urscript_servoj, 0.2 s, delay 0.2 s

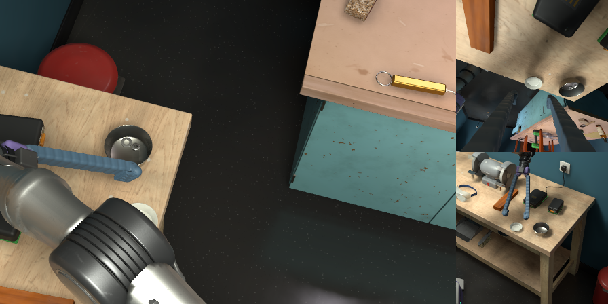R joints -18 72 51 -32 91 -38, 803 25 110, -30 -65 -70, 91 -42 0, 112. Torso joints 329. Camera 265 291 1512, 34 -31 -89, -53 -85 10
servoj([-0.3149, 1.2641, 0.8864, -0.5531, 1.5950, -0.6561])
rq_move(105)
set_torso([0.329])

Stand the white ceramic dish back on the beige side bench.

servoj([-0.3197, 1.2701, 0.8492, -0.5532, 1.6335, -0.6695])
